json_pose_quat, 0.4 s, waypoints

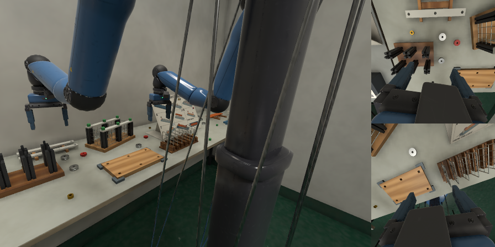R 454 -75 201, 0 0 -100, 0 -100 0, 94. L 541 372 200, 0 0 -100, 0 -100 0, 94. Base. Camera -292 342 439, 75 -59 -30, -60 -79 7
{"right": {"position": [0.454, -0.075, 0.201], "rotation": [0.001, 1.000, 0.000, 0.000], "gripper": 0.094}, "left": {"position": [0.541, 0.372, 0.200], "rotation": [0.001, 1.000, 0.000, 0.000], "gripper": 0.094}, "base": [0.000, 0.000, 0.000]}

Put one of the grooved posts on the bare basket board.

{"right": {"position": [0.454, -0.076, 0.201], "rotation": [0.000, 1.000, 0.000, 0.000]}, "left": {"position": [0.541, 0.370, 0.201], "rotation": [0.000, 1.000, 0.000, 0.000]}, "base": [0.000, 0.042, -0.042]}
